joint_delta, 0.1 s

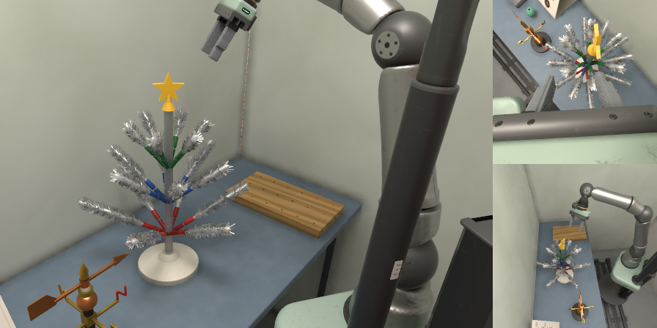R joints -19 10 1 68 27 90 -66, 462 268 587, 0 49 -87, 100 0 0, 56. Torso joints 547. Base. Camera -441 520 787, 83 -33 -45, -33 -94 8

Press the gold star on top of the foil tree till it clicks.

done
